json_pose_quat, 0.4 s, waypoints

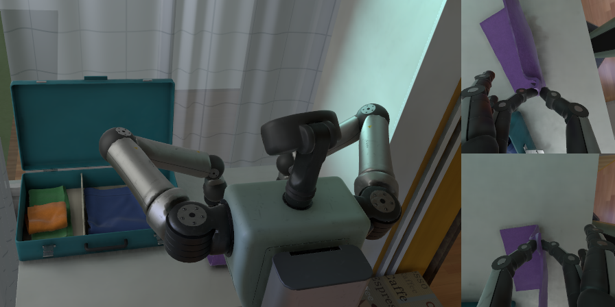R 383 -186 130, 0 -14 -99, -100 -1 0, 0, tips 0 -9 146, 23 81 144, 0 7 147, -23 77 145. L 384 32 136, 1 -22 -98, -91 41 -10, 0, tips 0 11 143, 23 -77 145, 0 -7 144, -23 -78 145. Base. Camera -670 447 1320, 76 -28 -59, -26 -96 13
{"right": {"position": [0.383, -0.186, 0.130], "rotation": [0.049, 0.709, -0.702, 0.052], "gripper": 0.000, "thumb": [0.000, -0.009, 0.146], "index": [0.023, 0.081, 0.144], "middle": [0.000, 0.007, 0.147], "ring": [-0.023, 0.077, 0.145]}, "left": {"position": [0.384, 0.032, 0.136], "rotation": [0.056, 0.536, -0.837, 0.096], "gripper": 0.000, "thumb": [0.000, 0.011, 0.143], "index": [0.023, -0.077, 0.145], "middle": [0.000, -0.007, 0.144], "ring": [-0.023, -0.078, 0.145]}, "base": [0.000, 0.000, 0.000]}

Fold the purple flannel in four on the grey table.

{"right": {"position": [0.381, -0.185, 0.128], "rotation": [0.045, 0.709, -0.702, 0.054], "thumb": [0.000, 0.020, 0.127], "middle": [0.000, -0.034, 0.117], "ring": [-0.023, 0.078, 0.145]}, "left": {"position": [0.382, 0.032, 0.134], "thumb": [0.000, -0.012, 0.130], "index": [0.023, -0.077, 0.146], "middle": [0.000, 0.025, 0.122]}}
